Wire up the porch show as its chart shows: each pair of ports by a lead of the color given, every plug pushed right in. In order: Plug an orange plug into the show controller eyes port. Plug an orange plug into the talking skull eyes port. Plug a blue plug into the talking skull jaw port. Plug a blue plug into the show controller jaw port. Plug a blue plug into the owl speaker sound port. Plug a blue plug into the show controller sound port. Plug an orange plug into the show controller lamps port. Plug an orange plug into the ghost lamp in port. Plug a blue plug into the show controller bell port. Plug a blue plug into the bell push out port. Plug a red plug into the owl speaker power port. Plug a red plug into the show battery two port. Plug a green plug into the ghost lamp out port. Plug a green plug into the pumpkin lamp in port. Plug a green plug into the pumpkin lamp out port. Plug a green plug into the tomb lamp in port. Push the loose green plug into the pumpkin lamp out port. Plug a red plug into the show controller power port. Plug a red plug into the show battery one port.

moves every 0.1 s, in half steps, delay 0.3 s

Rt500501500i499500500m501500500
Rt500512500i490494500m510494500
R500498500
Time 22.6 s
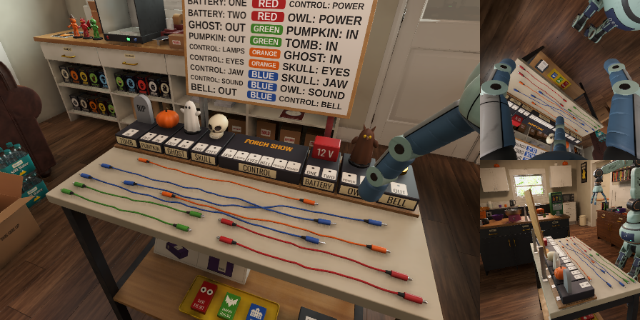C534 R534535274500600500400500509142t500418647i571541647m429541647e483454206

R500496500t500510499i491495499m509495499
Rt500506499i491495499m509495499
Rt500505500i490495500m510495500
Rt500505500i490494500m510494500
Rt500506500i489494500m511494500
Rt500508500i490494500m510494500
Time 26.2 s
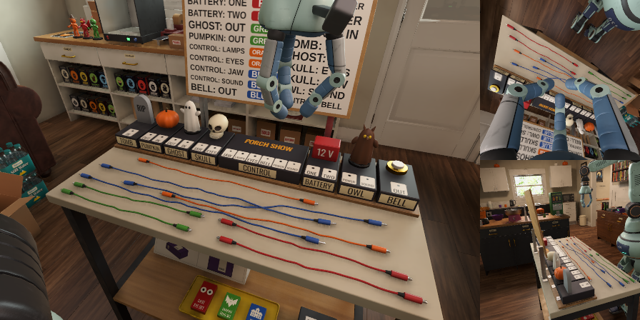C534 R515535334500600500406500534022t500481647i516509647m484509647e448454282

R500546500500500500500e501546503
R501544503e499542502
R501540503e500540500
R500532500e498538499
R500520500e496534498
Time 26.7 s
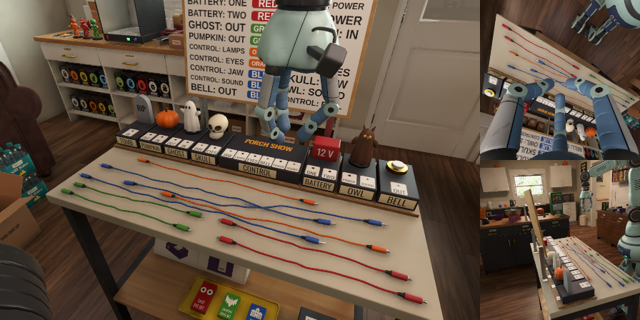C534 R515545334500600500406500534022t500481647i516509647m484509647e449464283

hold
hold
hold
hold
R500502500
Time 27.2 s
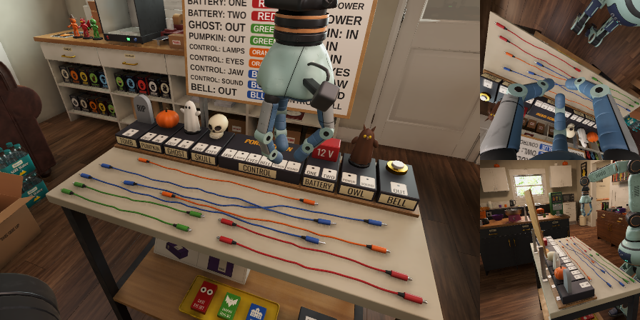C534 R515552334500600499406500534022t500481647i516509647m484509647e448473283

R502510510501500498500
R510524533500498496500
R516540553497496488500
R521552566494492473500
R520558574494488460500
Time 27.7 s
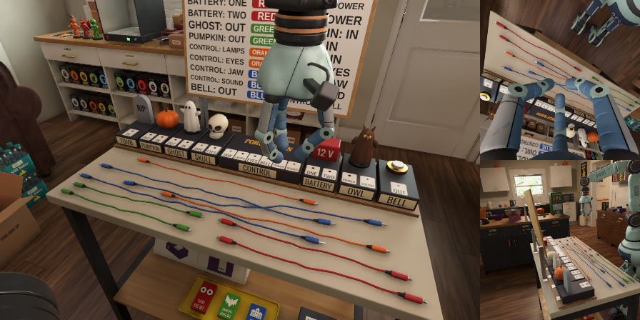C534 R515553335500600500406501534022t500481647i516509647m484509647e449472283

R519562581492486453500
R520566583491484452500
R521566586491484452500
R521562581494486454500
R518558573494486458500
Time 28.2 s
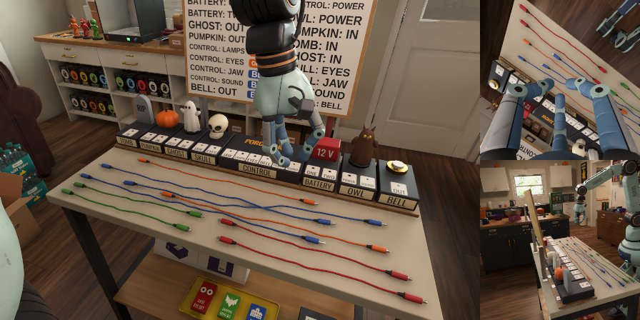C534 R522567353528596494408528526022t500481647i516510647m484510647e457475292

R516552564495488463500
R513546554497490472500
R513540541499494482500
R509536528
R505526518
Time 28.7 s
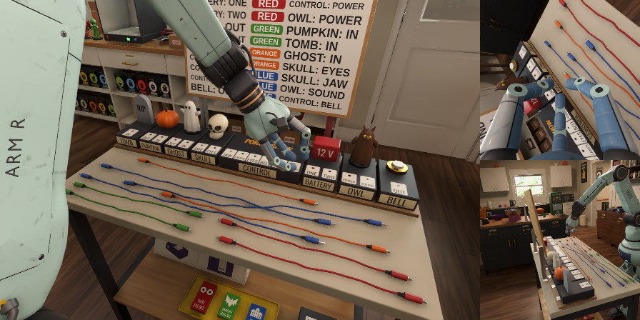C534 R529583373563577492424564510022t500481647i516510647m484510647e463484313

hold
R502502501500498500500
hold
hold
hold
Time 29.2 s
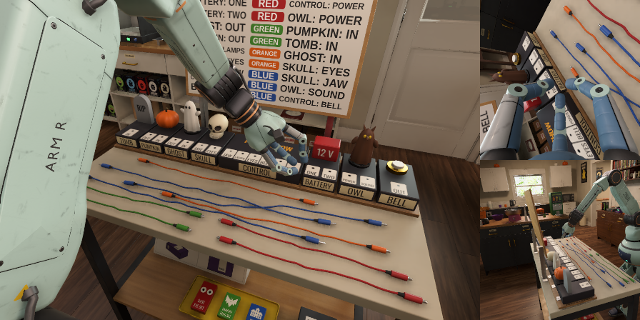C534 R531590380569572493428569508022t500481647i516510647m484510647e465490323

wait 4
R503522499
R505546498
R505558498
R505560498
R505556498
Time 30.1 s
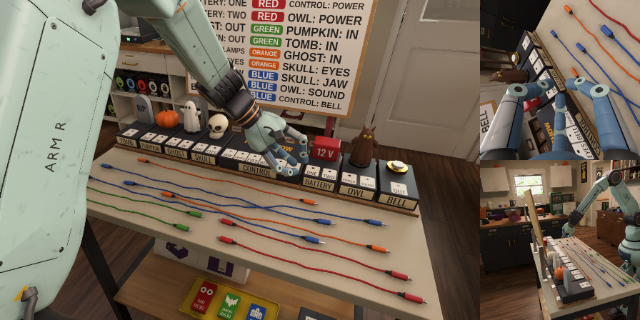C534 R531592380569572493428569507022t500481647i516510647m484510647e465490323

R505548498
R505538498
R503528499
R500516500
hold
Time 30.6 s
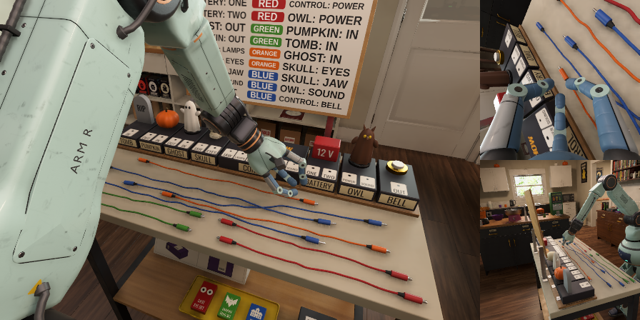C534 R533607380569572493428569507022t500481647i516510647m484510647e469497331

R500500500
hold
hold
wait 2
R503500499
R507502499
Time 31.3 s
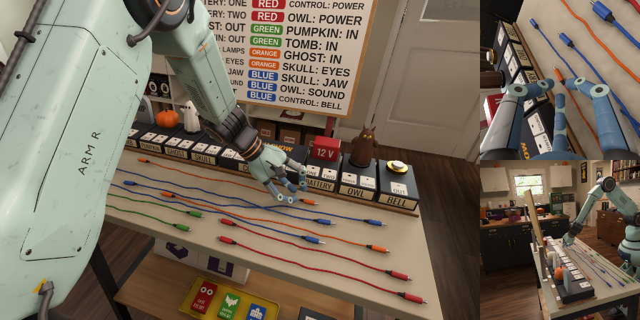C534 R533611380569572493428569507022t500481647i516510647m484510647e469499333

R509504500
R509504500
R510502498
R512502499
R512502499500498500500
R510504498
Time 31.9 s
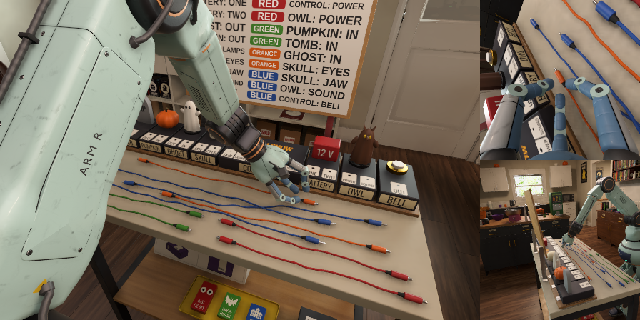C534 R535612379569572493428569508022t500481647i516510647m484510647e470500333

R510504498
R509502500
R511502500
R510504498500498500500
R510504498
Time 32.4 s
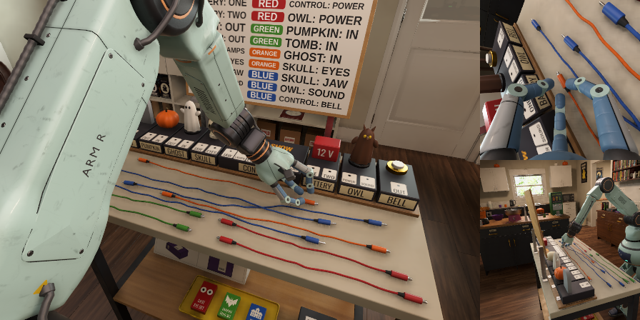C534 R538613379569572494428569507022t500481647i516510647m484510647e472500333

R509504500
R506508501
R504510500
R503510499
R503510499
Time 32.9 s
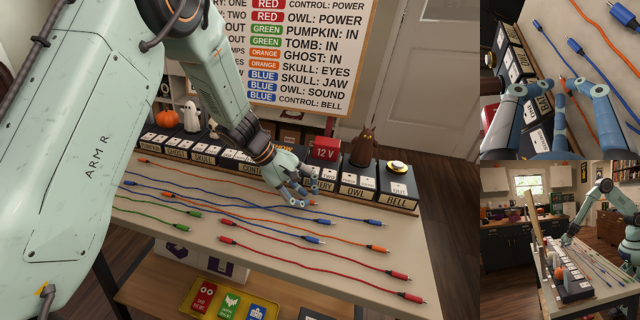C534 R541614379569572494428569506022t500481647i516510647m484510647e473501333

R500510500
R500510500
R500512500
R500500500
R502496501
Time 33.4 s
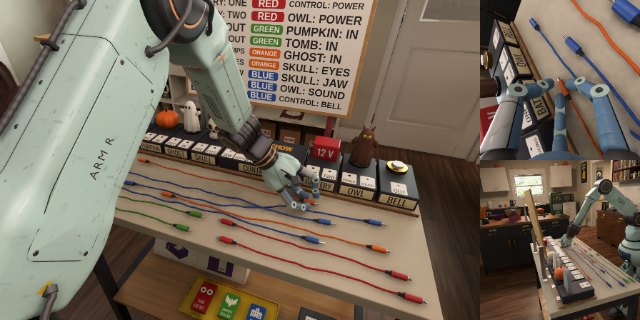C534 R541616378569572494428569506022t500481647i516509647m484509647e474503334

Ri501504500
Ri501503500
hold
hold
Ri500501501m501499500
